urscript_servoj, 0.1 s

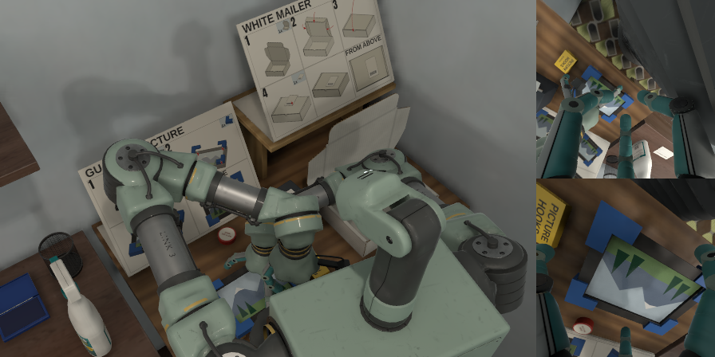R joints 70 11 -96 102 -144 102 139, 397 20 908, 0 0 -100, -22 97 0, 142, tips 0 -101 134, 86 50 135, -86 50 135. L joints 103 10 -99 140 -113 91 -83, 258 19 1089, 0 0 -100, -100 8 0, 39, tips 0 27 146, 24 -14 147, -24 -14 147. Torso joints 488. Base. Camera -243 284 2056, 61 -26 -75, -40 -92 0
servoj([1.2164, 0.1942, -1.6816, 1.7859, -2.5065, 1.7762, 2.4249]) # right
rq_move(0) # right
set_thumb([0.000, -0.101, 0.134]) # right
set_index([0.086, 0.050, 0.135]) # right
set_middle([-0.086, 0.050, 0.135]) # right
servoj([1.7972, 0.1709, -1.7193, 2.4373, -1.9805, 1.5897, -1.4510]) # left
rq_move(185) # left
set_thumb([0.000, 0.027, 0.146]) # left
set_index([0.024, -0.014, 0.147]) # left
set_middle([-0.024, -0.014, 0.147]) # left
set_torso([0.488])
set_base([0.000, 0.000, 0.0000])

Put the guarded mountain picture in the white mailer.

servoj([1.1960, 0.1914, -1.6899, 1.7667, -2.5206, 1.7577, 2.4230]) # right
set_thumb([0.000, -0.099, 0.135]) # right
set_index([0.085, 0.050, 0.135]) # right
set_middle([-0.085, 0.050, 0.135]) # right
rq_move(184) # left
set_middle([-0.025, -0.014, 0.147]) # left
